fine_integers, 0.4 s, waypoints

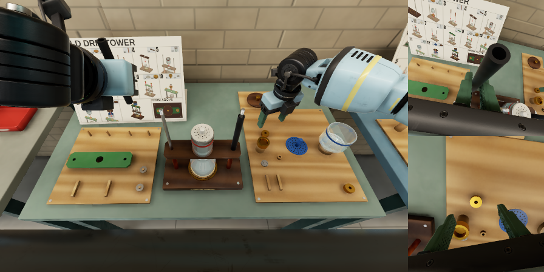R 581 -229 85, 0 1 -100, 35 -94 -1, 73. L 473 161 326, 71 0 -70, 1 -100 0, 14. Base. Head 0 55. Camera 179 0 570, 57 0 -82, 0 -100 0
58100,-22906,8506,-30830,-5520,-11,7301,47259,16143,32560,-28979,-141,-12098,1401,0,0,0,-13,9603

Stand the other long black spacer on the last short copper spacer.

58091,-22911,8590,-30827,-5518,-33,7301,44256,9153,34958,-28990,-131,-12092,0,18,-5,1,-10,9602
